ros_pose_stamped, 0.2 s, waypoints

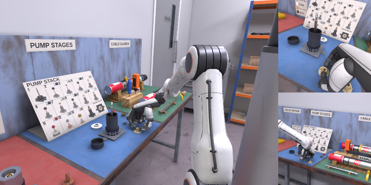R 554 -141 810, -15 34 -93, 91 42 1, 9, tips 24 45 155, 25 88 157, 9 61 105, -14 57 93, -30 56 84. Camera -103 382 1281, 75 -60 -30, -62 -79 3
pose: {position: {x: 0.5543, y: -0.1411, z: 0.8102}, orientation: {x: -0.530, y: -0.827, z: -0.106, w: 0.156}}
gripper: {position: 0.0087}
thumb: {thumb_x: 0.0242, thumb_y: 0.0449, thumb_z: 0.1546}
index: {index_x: 0.0249, index_y: 0.0884, index_z: 0.1566}
middle: {middle_x: 0.0090, middle_y: 0.0613, middle_z: 0.1048}
ring: {ring_x: -0.0139, ring_y: 0.0573, ring_z: 0.0935}
little: {little_x: -0.0303, little_y: 0.0558, little_z: 0.0842}

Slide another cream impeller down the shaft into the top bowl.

pose: {position: {x: 0.5541, y: -0.1411, z: 0.8084}, orientation: {x: -0.530, y: -0.827, z: -0.107, w: 0.155}}
gripper: {position: 0.0038}
thumb: {thumb_x: 0.0242, thumb_y: 0.0499, thumb_z: 0.1546}
index: {index_x: 0.0249, index_y: 0.0834, index_z: 0.1566}
middle: {middle_x: 0.0089, middle_y: 0.0615, middle_z: 0.1053}
ring: {ring_x: -0.0139, ring_y: 0.0573, ring_z: 0.0943}
little: {little_x: -0.0300, little_y: 0.0558, little_z: 0.0845}
